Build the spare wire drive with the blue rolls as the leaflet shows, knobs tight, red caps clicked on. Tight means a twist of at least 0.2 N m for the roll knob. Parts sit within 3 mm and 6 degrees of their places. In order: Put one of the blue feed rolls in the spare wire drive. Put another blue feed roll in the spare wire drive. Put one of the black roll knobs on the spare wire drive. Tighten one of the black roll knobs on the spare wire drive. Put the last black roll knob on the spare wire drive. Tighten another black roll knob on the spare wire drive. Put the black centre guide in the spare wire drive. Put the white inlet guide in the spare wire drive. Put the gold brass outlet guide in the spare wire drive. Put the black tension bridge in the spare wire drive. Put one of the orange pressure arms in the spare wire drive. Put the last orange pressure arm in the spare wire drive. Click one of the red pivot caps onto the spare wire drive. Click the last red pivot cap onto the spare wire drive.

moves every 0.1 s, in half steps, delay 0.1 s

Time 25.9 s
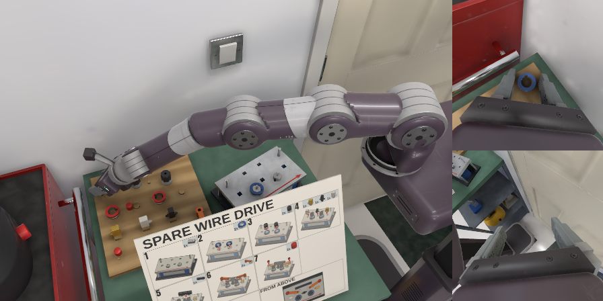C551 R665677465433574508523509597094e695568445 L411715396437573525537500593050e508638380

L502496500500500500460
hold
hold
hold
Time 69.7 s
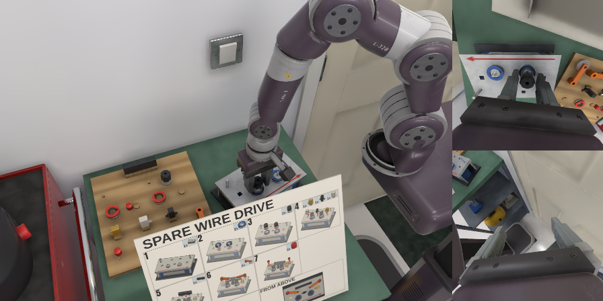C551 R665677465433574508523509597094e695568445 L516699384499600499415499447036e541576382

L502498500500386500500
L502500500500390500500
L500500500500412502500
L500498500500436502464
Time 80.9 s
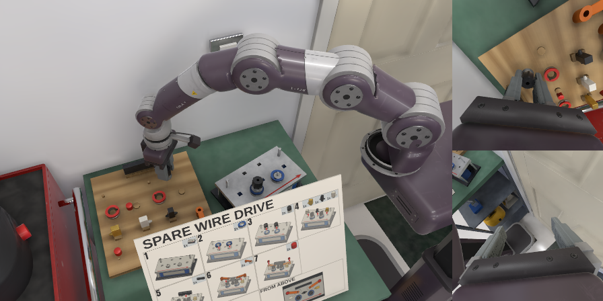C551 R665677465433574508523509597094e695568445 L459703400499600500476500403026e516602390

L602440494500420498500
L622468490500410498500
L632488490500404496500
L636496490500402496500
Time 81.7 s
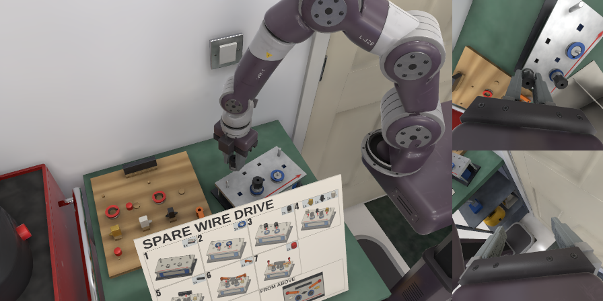C551 R665677465433574508523509597094e695568445 L510693396499600500589501454026e544573389

L608498491500436498500
L576500495500462498500
L546500497500482498500
L522500497
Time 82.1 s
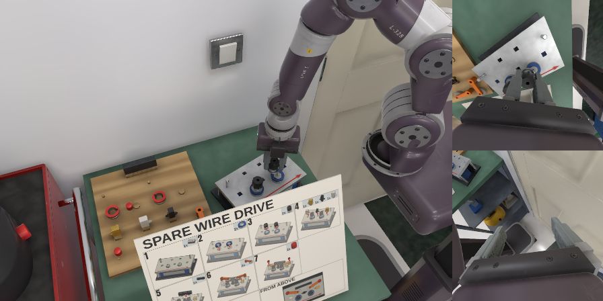C551 R665677465433574508523509597094e695568445 L530693395499600500600501492026e551569389

hold
hold
hold
hold
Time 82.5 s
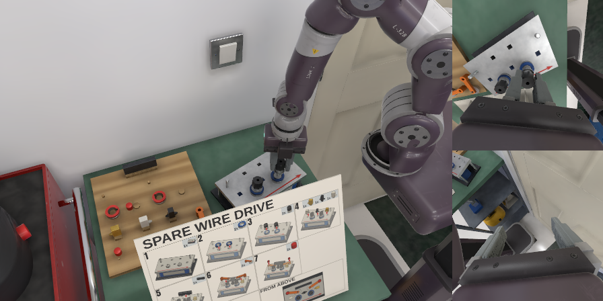C551 R665677465433574508523509597094e695568445 L531693394500600500600500494026e552569388

hold
L498500500
hold
L500500500
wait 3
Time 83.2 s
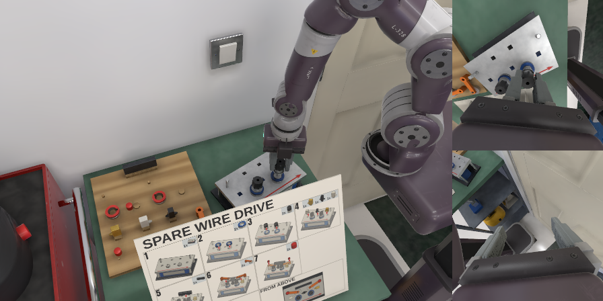C551 R665677465433574508523509597094e695568445 L531693394500600500600500494026e551569389

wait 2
L500500500
L500504500
L500506500
L500506500
L500506500
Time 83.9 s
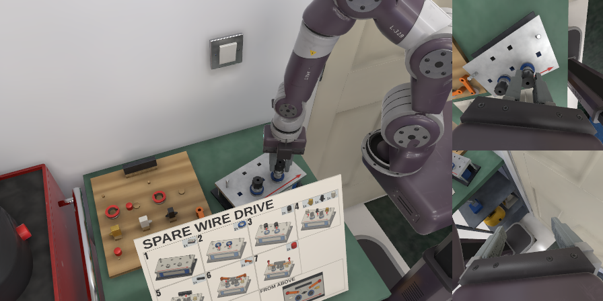C551 R665677465433574508523509597094e695568445 L531694395500600500600500494026e550570389

L500506500
L500506500
L500504500
L500506498
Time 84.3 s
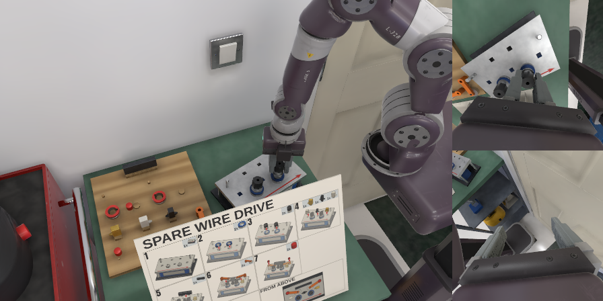C551 R665677465433574508523509597094e695568445 L531696395500600500600500494026e549571389

L500508498
L500510500
hold
L500502500
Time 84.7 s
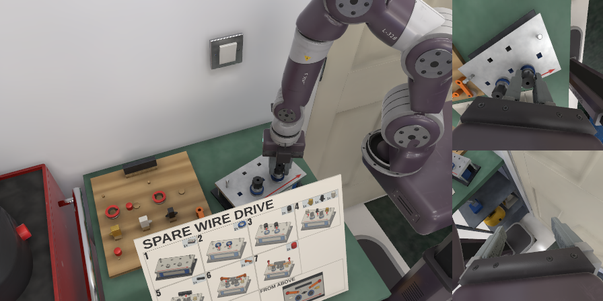C551 R665677465433574508523509597094e695568445 L531698395500600500600500494026e548573390

L500498500500500500500
hold
hold
hold
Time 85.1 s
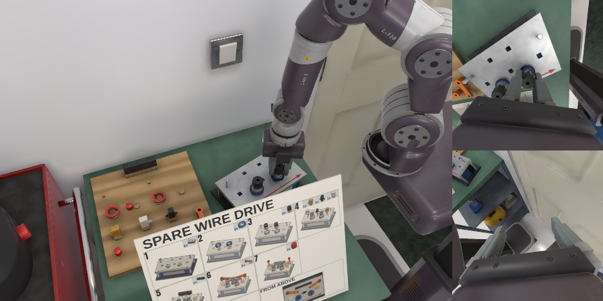C551 R665677465433574508523509597094e695568445 L531698395500600500600500494026e547573390

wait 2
L500498500500528500500
L500498500500560500500
L500498500502586500500
L500498500502602500500
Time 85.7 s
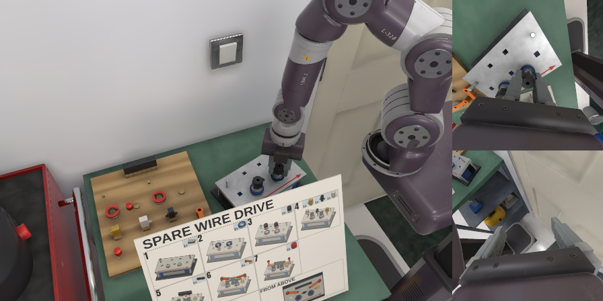C551 R665677465433574508523509597094e695568445 L531698395500600500596500472026e547573390

L500498500500608500500
L500498500502610498500
L500498500502610498500
L500498500500612500500
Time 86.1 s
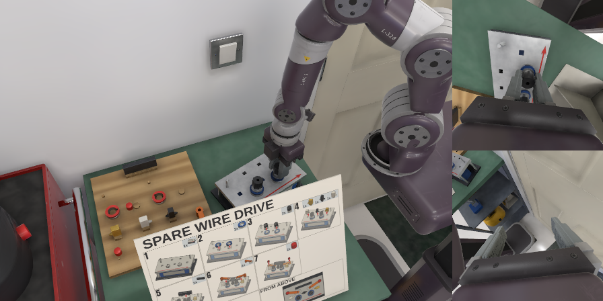C551 R665677465433574508523509597094e695568445 L531698395500600500546500411026e547573390

L500498500500612500500
L500500500502610500500e502500498
L500500500502610500500
L500500500502612500500
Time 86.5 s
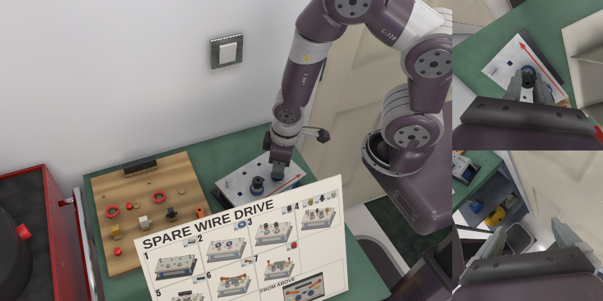C551 R665677465433574508523509597094e695568445 L531698395500600500455500411026e548573390

L500500500502612500500
L500500500502612498500
L500500500502612498500
L500500500502610498500
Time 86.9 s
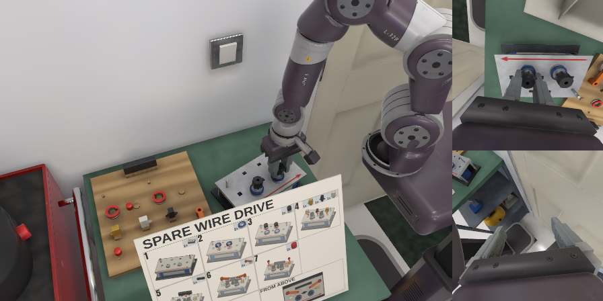C551 R665677465433574508523509597094e695568445 L531698395500600500403500475026e548573390

L500500500502610498500
L500500500502612498500
L500500500502612498500
L500500500502612498500
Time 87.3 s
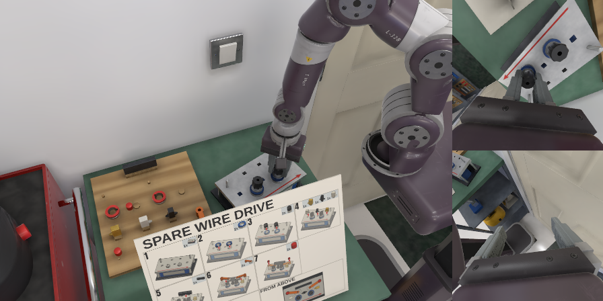C551 R665677465433574508523509597094e695568445 L531698395499600500417500556026e549573389

L500500500502610498500
L500500500502606498500
L500500500500588498500
L500500500500564498510
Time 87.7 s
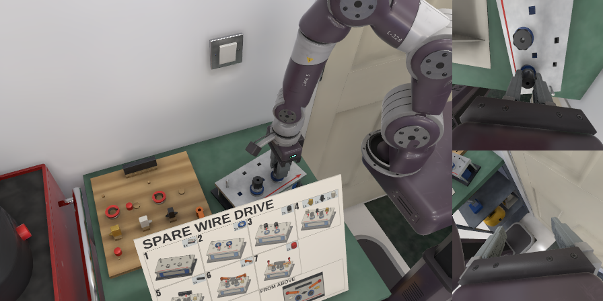C551 R665677465433574508523509597094e695568445 L531698395500600500483500599026e549574389

L500500500500534498500
hold
hold
L502498500500494500500
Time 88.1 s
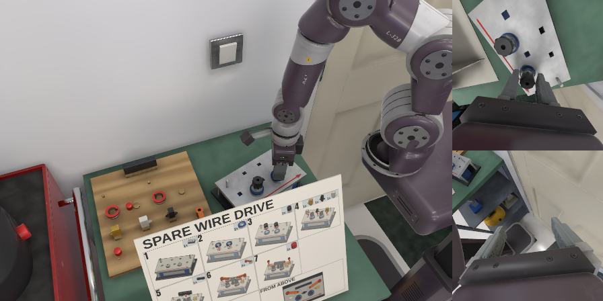C551 R665677465433574508523509597094e695568445 L531698395500600500505500600036e549574389

L502498498500472500500
L500498498500446500500
L500500500500420500500
L500500500500400500500
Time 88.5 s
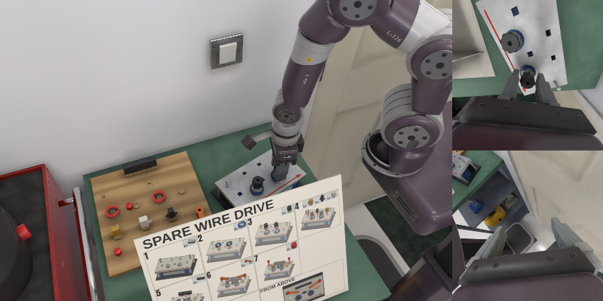C551 R665677465433574508523509597094e695568445 L531698395500600500484500599036e549574389

L500498500500394500500
L500498500498394500500
L502500498498392500500
L502500498498392500500
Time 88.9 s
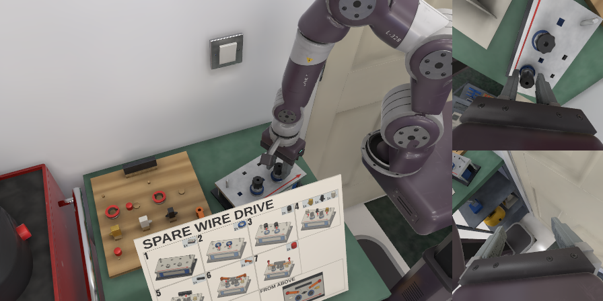C551 R665677465433574508523509597094e695568445 L531698395500600500413500550036e549573389

L500498500500392500500
L500498500500392500500
L500500500500394500500
L500500500498392500500
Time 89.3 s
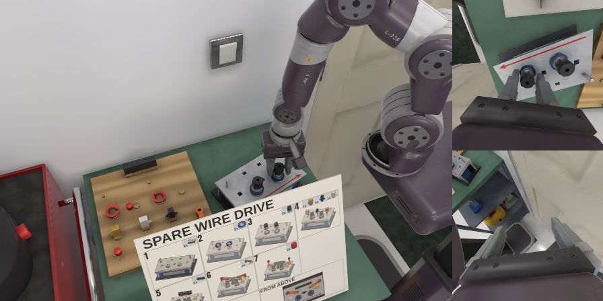C551 R665677465433574508523509597094e695568445 L531698395500600500402500480036e548573389

L502498500498392500500
L502498500500394500500
L500500498500392500500
L500500498500392500500
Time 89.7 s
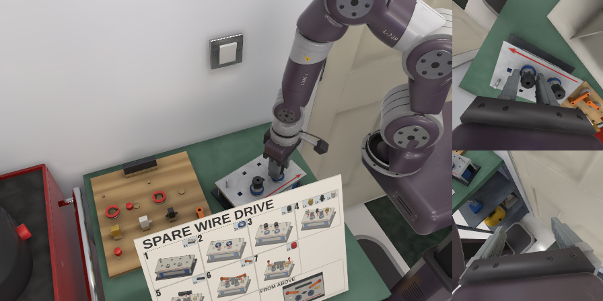C551 R665677465433574508523509597094e695568445 L531698395500600500456500410036e548573390

L500498500500392500500
L500498500500394500500
L502500500500394500500
L502500500498392500500
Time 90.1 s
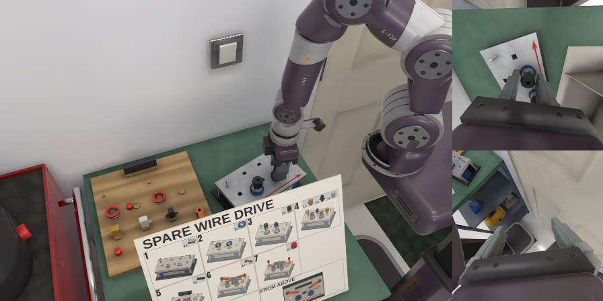C551 R665677465433574508523509597094e695568445 L531698395500600500526500403036e547573390

L500498500498392500500
L500498500500392500500
L500500498500392500500
L500500498500392500500
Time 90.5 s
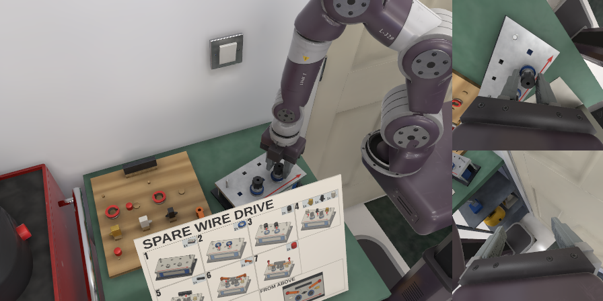C551 R665677465433574508523509597094e695568445 L531698395500600500593500462036e547573390

L500498500500392500500
L500498500498392500500
L502500500498394500500
Re500500502 L502500500498398500500e504502500
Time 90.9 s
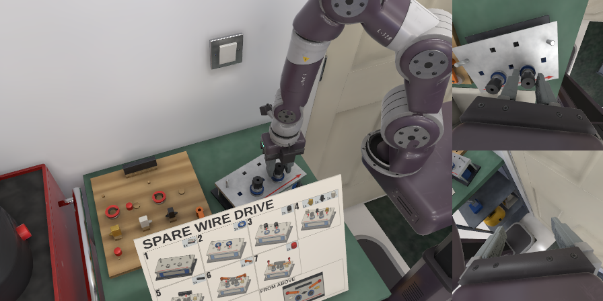C551 R665677465433574508523509597094e695568445 L531698395501600500594499533036e546573390

L500498500500414500500
L500498500500440502464
L502498498500468500500
L502500498500490500500
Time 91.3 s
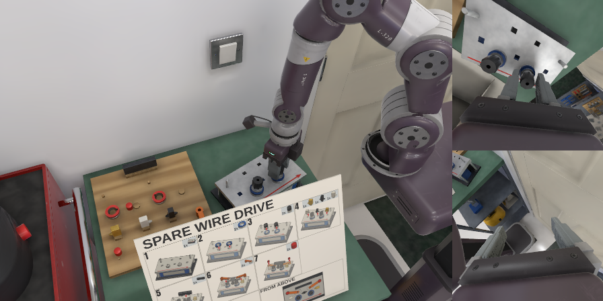C551 R665677465433574508523510597094e695568445 L531698395500600500556500583027e546573390

hold
hold
hold
L502500500500530500500
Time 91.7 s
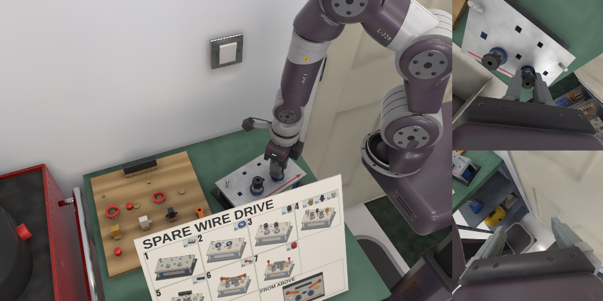C551 R665677465433574508523510597094e695568445 L531698395500600500552500585026e546573390

L502500500500562500500
L502500498500588500500
L502500498500606500500
L500500498502614500500
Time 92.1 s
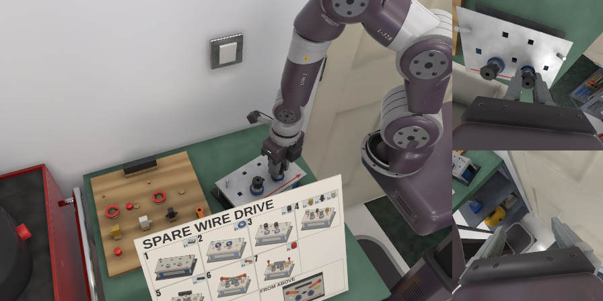C551 R665677465433574508523510597094e695568445 L531698395500600500582500558026e546573390

L500500498502614498500
L500500498500614500500
L500500498502614500500
L500500498502616498500
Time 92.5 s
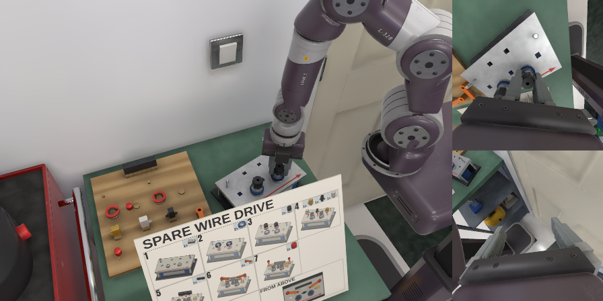C551 R665677465433574508523510597094e695568445 L531698395500600500593500464026e546573390

L500500498500616500500
L498500498500616500500
Re500500502 L498500498502614500500e504502498
L498500498502614500500
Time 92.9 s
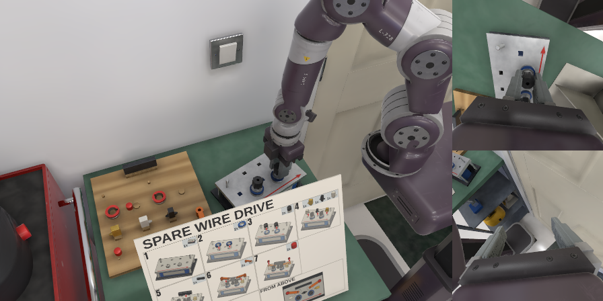C551 R665677465433574508523510597094e695568445 L531698395500600500543500409026e547573390

L498500500500616500500
L498500500502616500500
L498500500502614500500
L498500500500614500500
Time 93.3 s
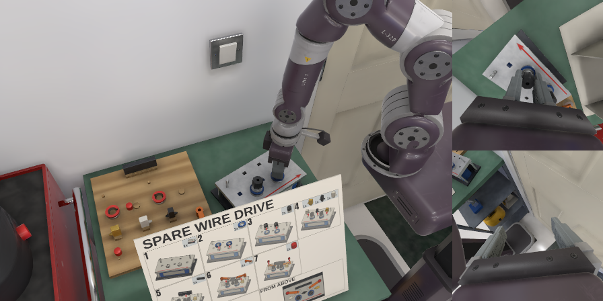C551 R665677465433574508523509597094e695568445 L531698394500600500448500414026e547573390

L498500500502616500500
L498500500502616498500
L500500502502616498500
L500500502502616498500
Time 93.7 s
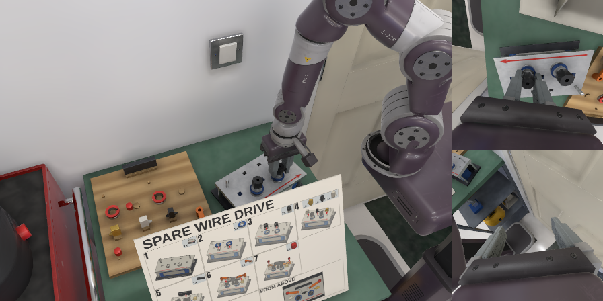C551 R665677465433574508523509597094e695568445 L531698394500600500401500485026e547573390

L500500502502614498500
L500500502502614498500
L500500502502614498500
L500500502502616500500
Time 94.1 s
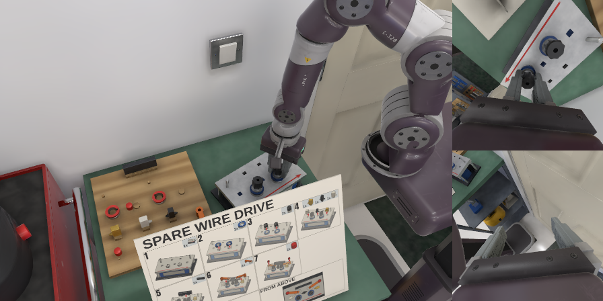C551 R665677465433574508523509597094e695568445 L531698394500600500425500566026e548573389

L502500500502612500500
L502500500502590500500
L502500500500564500510
L502500500500536500500
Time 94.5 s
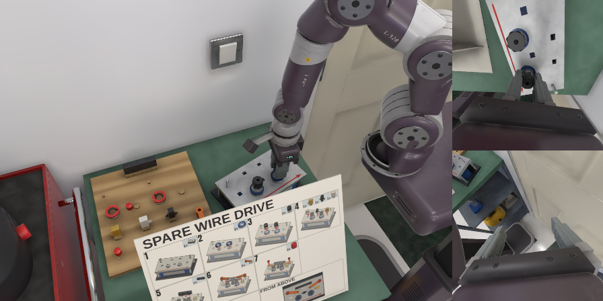C551 R665677465433574508523510597094e695568445 L531698395500600500489500599027e549574389

hold
hold
L500500500502494500500
L500500500500472500500
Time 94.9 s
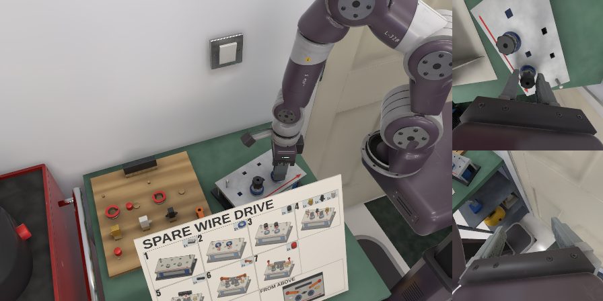C551 R665677465433574508523509597094e695568445 L531698395500600500500500600036e549574390

L500498500500446500500
L500498500500420500500
L500500500500400500500
L500500500500392500500
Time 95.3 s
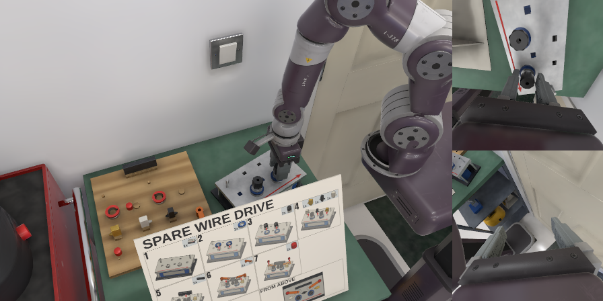C551 R665677465433574508523509597094e695568445 L531698395500600500453500588036e548574389

L500498498498394500500
L500498498498394498500
L502500500500392500500
L502500500500392500500
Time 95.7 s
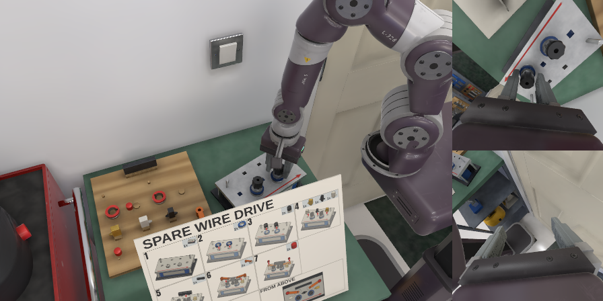C551 R665677465433574508523509597094e695568445 L531698395500600500404500527036e548573390

L502498500498392500500
L500498500498392500500
L500500500500392500500
L500500498500392500500
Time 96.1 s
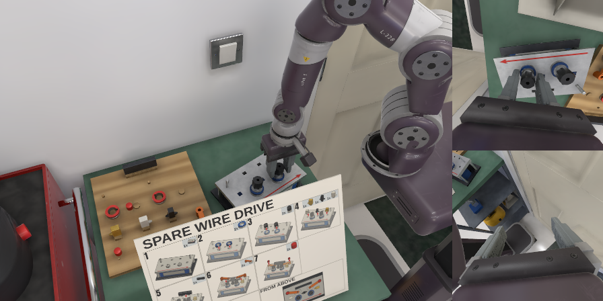C551 R665677465433574508523509597094e695568445 L531698395500600500415500447036e547573390

L500498498500394500500
L500498500500392500500
L502500500500392500500
L502500500498394500500
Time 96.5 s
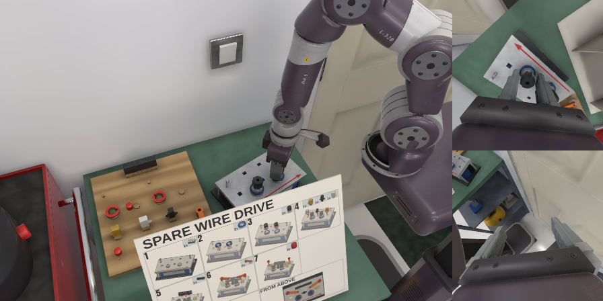C551 R665677465433574508523509597094e695568445 L531698395500600500471500404036e547573390

L500498500498394500500
L500498500500394500500
L500500500500392500500
L500500498500392500500
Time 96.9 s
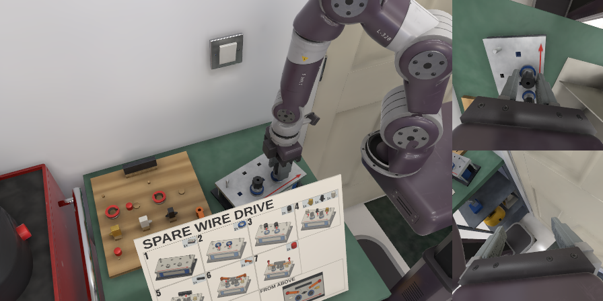C551 R665677465433574508523509597094e695568445 L531698395500600500549500413036e546573390

L500498498500392500500
L502498500498394500500
L502500500498392500500
L500500500500392500500
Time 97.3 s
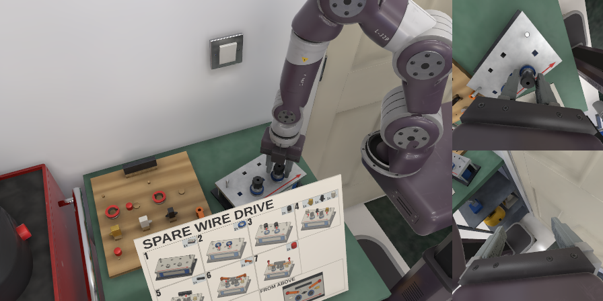C551 R665677465433574508523509597094e695568445 L531698395501600500597499477036e545573390

L500500500500392500500
L500498498498392500500
L500498498498396500500
L500500500498416502500
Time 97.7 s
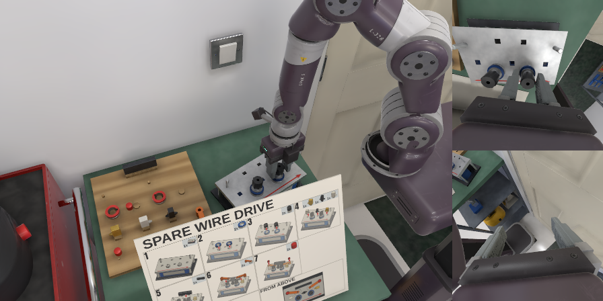C551 R665677465433574508523509597094e695568445 L531698395501600500577499564036e543572391

L502500500498440502464
L502500500500468500500
hold
hold
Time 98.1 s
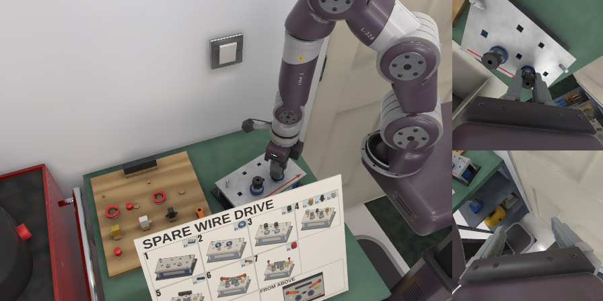C551 R665677465433574508523509597094e695568445 L531698395500600500548500588025e541572391

hold
hold
L500500500500530500500
Re500500502 L500500500500562500500e516504497
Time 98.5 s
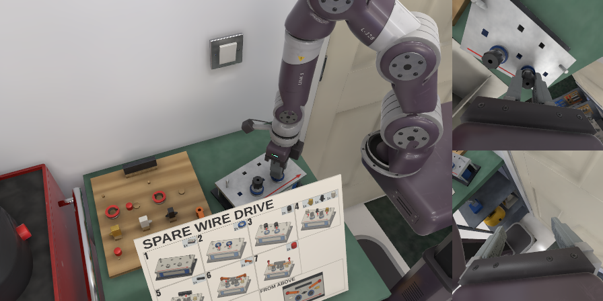C551 R665677465433574508523509597094e695568445 L531698395500600500555500583025e541572391

L500500500500588500500
L500500500502606500500
L500500500502614500500
L500500500502616498500
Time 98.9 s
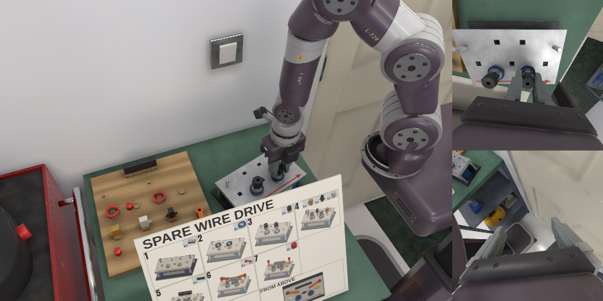C551 R665677465433574508523509597094e695567445 L531698395500600500597500523025e543572391

L500500500502616498500
L500500498502614498500
L500500498502614498500
L500500500502614498500
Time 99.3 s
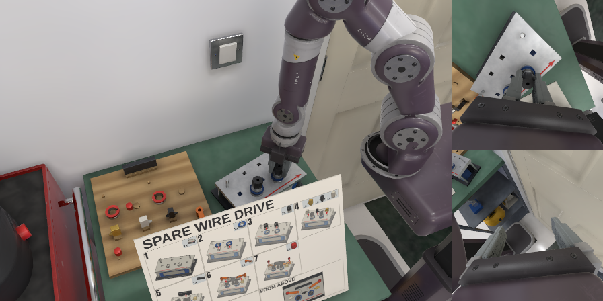C551 R665677465433574508523510597094e695568445 L531698395500600500586500449025e541572392

L500500500502614498500
L500500500502616500500
L500500500500616500500
L500500500500614500500e500500502
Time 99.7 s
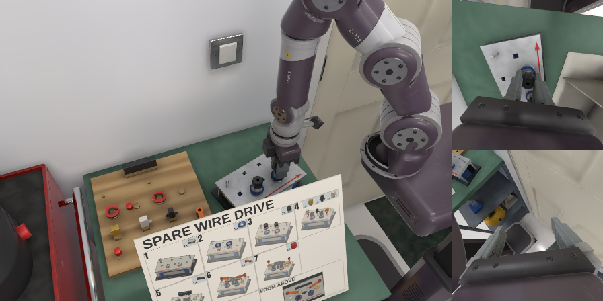C551 R665677465433574508523509597094e695567445 L531698395500600500516500401025e539572392

L498500500502614500500e498500500
L500500500502614500500e498500500
L500500500502614500500
L500500500502614500500e498500500
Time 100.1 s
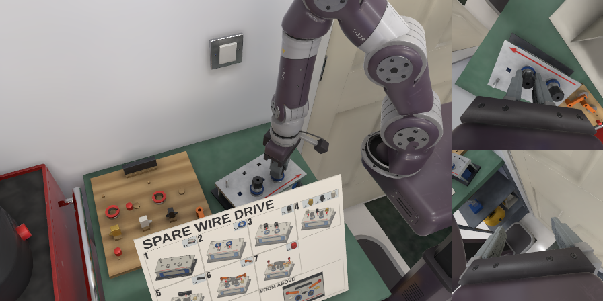C551 R665677465433574508523509597094e695567446 L531699394500600500427500432025e539572392

L500500500502614500500
L500500500502614498500e496500498
Re500500498 L500500500502614498500e492500500
L500500502502614498500e496500500
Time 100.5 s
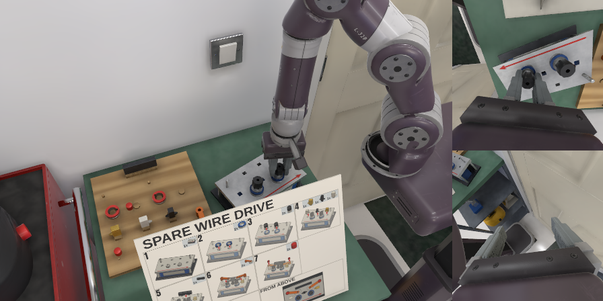C551 R665677465433574508523510597094e696567446 L531699394500600499400500502025e540572392

L500500500502614498500e496500500
L500500500502614498500e496500500
L500500500502614500500e496500500
L500500500502610500500e498500500
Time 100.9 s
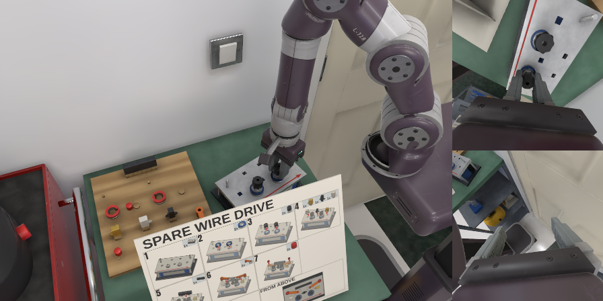C551 R665677465433574508523510597094e695568445 L531699395500600500446500584025e539572392

L500500500502588498500e498500500
L500500500502564498512e496500500
L500500500502534500500e559512482
Le500500500
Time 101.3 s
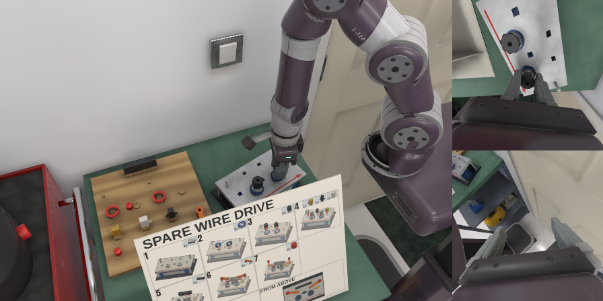C551 R665677465433574508523509597094e695568446 L531699395500600500492500600037e539572392

L502500500500504500500e561512482
L504500498500496500500e559512484
L504500498500472500500
L502500500500442500500e498500502
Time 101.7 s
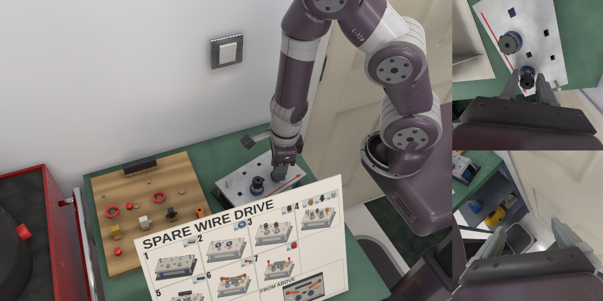C551 R665677465433574508523509597094e695568445 L531699395500600500491500600037e539572392

L500498500500416500500e496498502
L500498500498400500500e498500500
L502500498498392500500e498500502
L502500498500392500500e498500500
